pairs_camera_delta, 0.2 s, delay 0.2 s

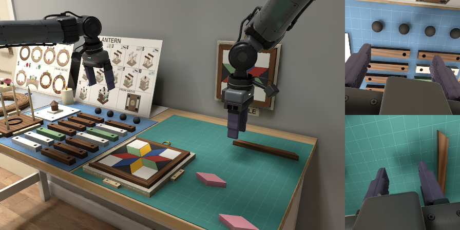R 179 42 831, 0 94 35, 53 -30 79, 48. L -263 -116 1106, 10 88 47, 79 22 -58, 94. Base. Camera 1219, -1 -94 -35

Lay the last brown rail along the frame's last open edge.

R: position x=+87 y=-1 z=+34 rotation rx=+0.0 ry=+0.2 rz=-0.3 | L: position x=+0 y=+0 z=+0
